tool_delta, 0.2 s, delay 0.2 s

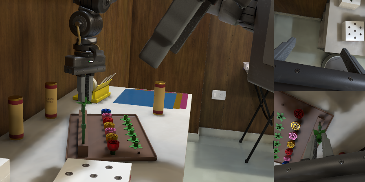R -135 267 979, 0 100 0, -71 0 -71, 13. L 35 42 385, -48 87 13, 27 0 96, 110. Base. Camera 451, 1 24 97, 100 -6 0

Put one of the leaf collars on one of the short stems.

R500501527500500500497 L500500500 B500500500
